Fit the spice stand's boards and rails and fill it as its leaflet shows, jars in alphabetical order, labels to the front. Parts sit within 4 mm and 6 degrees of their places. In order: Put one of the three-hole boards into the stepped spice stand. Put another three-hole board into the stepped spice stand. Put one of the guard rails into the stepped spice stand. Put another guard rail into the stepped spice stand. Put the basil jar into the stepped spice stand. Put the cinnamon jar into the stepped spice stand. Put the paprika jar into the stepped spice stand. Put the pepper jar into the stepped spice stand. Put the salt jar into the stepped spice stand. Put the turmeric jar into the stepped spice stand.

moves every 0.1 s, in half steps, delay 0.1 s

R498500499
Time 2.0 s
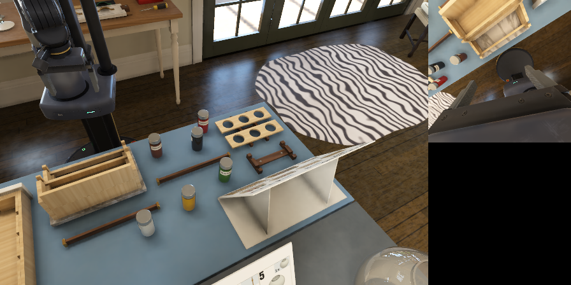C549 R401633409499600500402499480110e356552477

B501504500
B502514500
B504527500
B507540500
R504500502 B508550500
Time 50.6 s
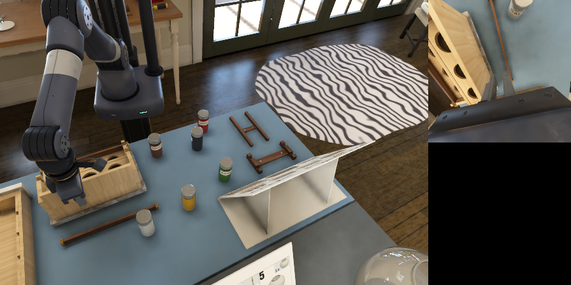C549 R416673337500600500543500410020e412583414

R497572475
R498558484500502500500
R499542491
R499526497498502499500
R499514502
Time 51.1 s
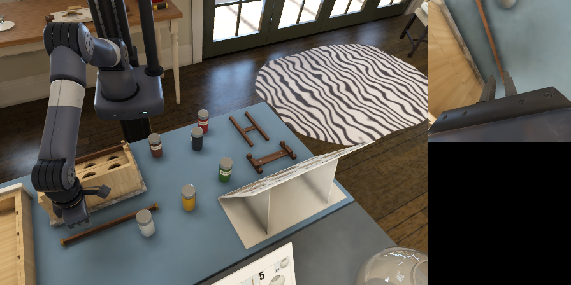C549 R416689331500600500542501409020e412592407

R499504502
R499500502
hold
hold
R505504504
R510514506
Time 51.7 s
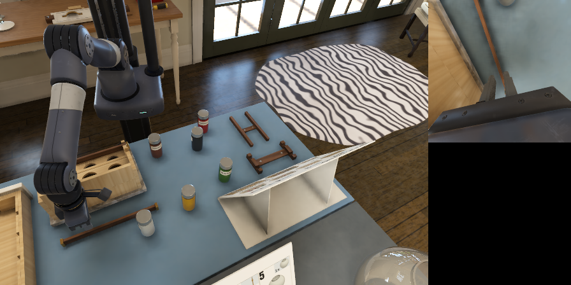C549 R416690331500600500541500409020e412592407

R518530509
R520540510
R514544508
R503540503
R499530502
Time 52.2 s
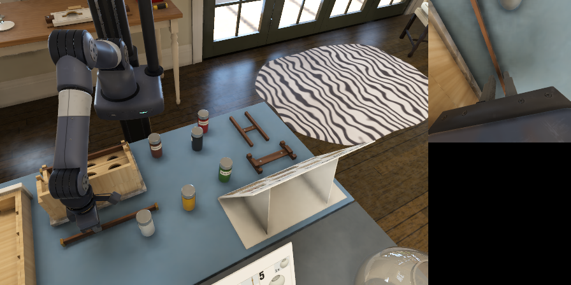C549 R420701333500600500542500409020e415596405

R499518502
hold
R499500502
R499498502500500500480
hold
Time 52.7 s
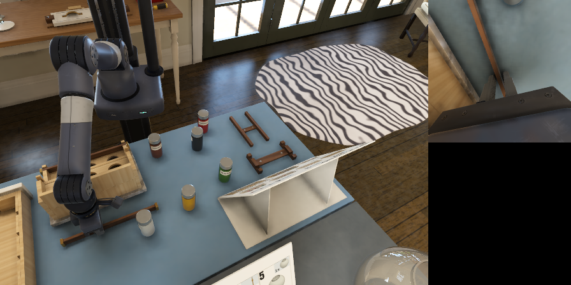C549 R420704333500600500542500409020e415598404

hold
hold
hold
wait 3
R499486502
R499468502
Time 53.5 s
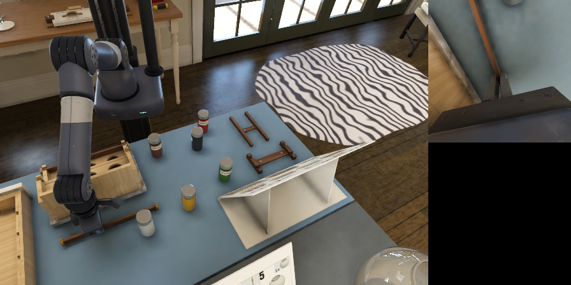C549 R420703333500600500542500409007e415597404

R498438504
R496412505500498500500
R491392511
R487382521
R479380535
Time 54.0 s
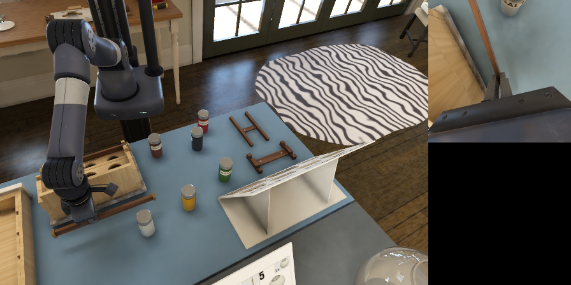C549 R418678335500600499542500409007e413584413

R469392550502498501500
R456416571
R444448589500498500500
R436482599501498498500
R440512594503498499500
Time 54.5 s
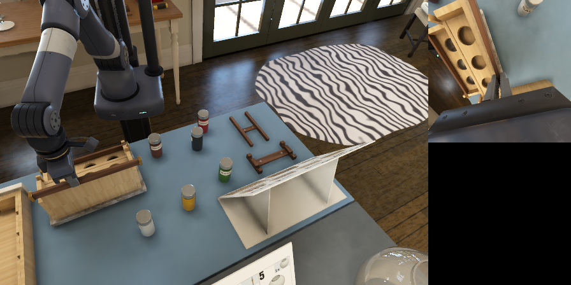C549 R408659353500600499544499410007e407566434

R451532577502498501500
R466538555
R481534531
R493526512
R499514502
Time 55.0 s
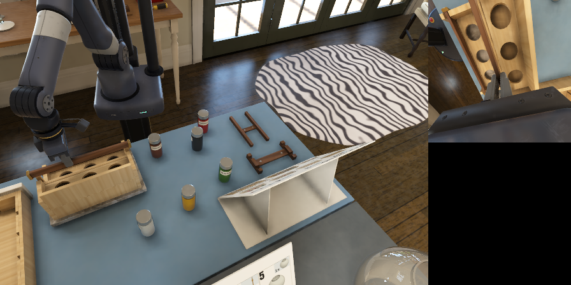C549 R398667368500600500545500411007e404563440

hold
R499498502
hold
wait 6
R497504501
R497508501
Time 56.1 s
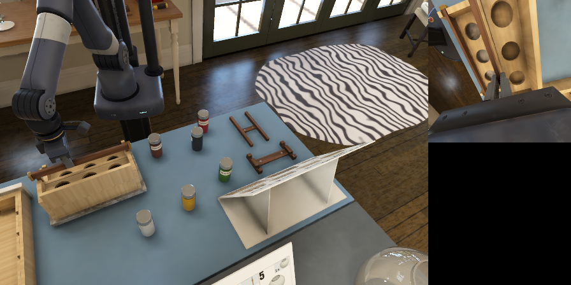C549 R398669368500600500545500411007e404563439

R499510502
R499510502
R499510502
R499508502
R500508500
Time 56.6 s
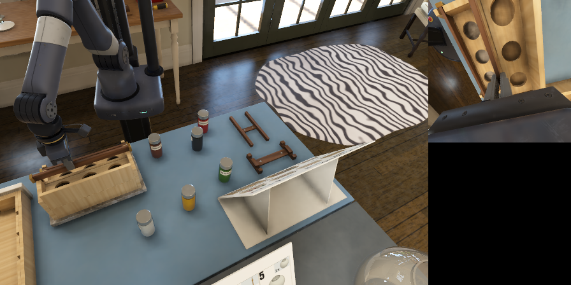C549 R398672368500600500545500411007e404564438

R500510500
R499510502
R499510502
R499510502
R499510502
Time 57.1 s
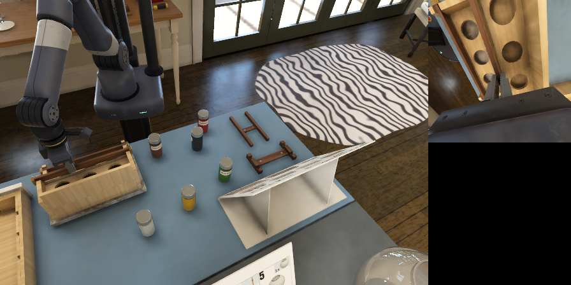C549 R398675368500600500545500411007e404565436

R499510502
R499510502
R499508502
R499498502
hold
